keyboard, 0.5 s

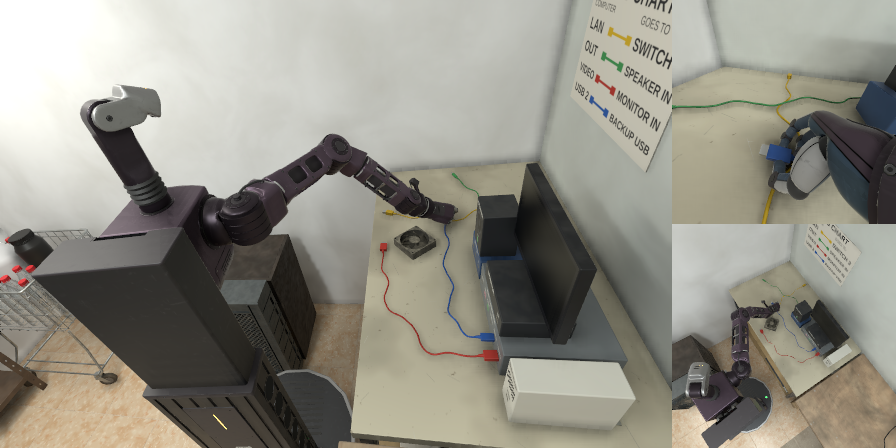R 227 746 905, 19 81 55, 95 0 -32, 6, tips 15 24 91, 19 48 92, 5 37 57, -8 34 51, -17 33 46. Base. Camera 1632, -11 62 78, 98 18 0

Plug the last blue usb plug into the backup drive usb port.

> a1 r22 x6 thumb 0 -5 3 index -1 4 4 middle 0 1 -2 ring 0 1 -2 little -1 1 -3
